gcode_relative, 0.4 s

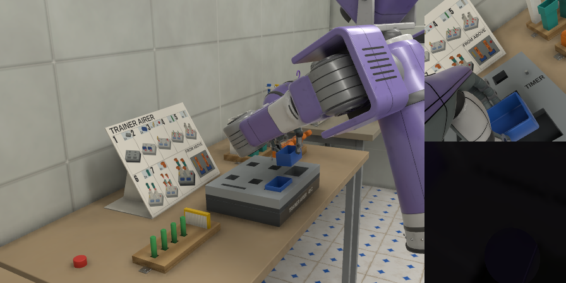R 528 -310 242, 0 0 -100, -26 97 0, 62, tips 15 8 125, 24 85 126, 6 85 126, -10 40 66. L 455 -91 162, -7 -6 -100, -94 -33 8, 45, tips 15 -16 125, 23 -76 126, 6 -76 125, -10 -43 56. Base. Camera -437 885 563, 77 -58 -27, -62 -79 -4

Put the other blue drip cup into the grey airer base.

T1 G91 G1 X0.0 Y0.0 Z0.0 A0.0 B0.0 C0.0 S62.8
T2 G91 G1 X-6.7 Y-20.3 Z-20.6 A-0.1 B0.3 C0.4 S30.4
